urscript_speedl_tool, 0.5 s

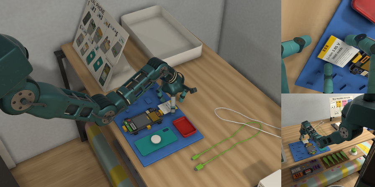R 82 1010 948, 0 100 0, -88 0 -47, 70, tips 0 -43 151, 37 22 152, -38 22 151. Base. Camera 1041, -4 70 71, 100 5 0

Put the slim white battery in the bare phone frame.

speedl(in_tool([0.000, 0.000, 0.007, 0.00, 0.00, 0.00]), a=5)
rq_move(140)
set_thumb([0.000, 0.004, -0.007])
set_index([-0.004, -0.002, -0.008])
set_middle([0.006, -0.004, -0.008])
set_base([0.000, 0.000, 0.000])
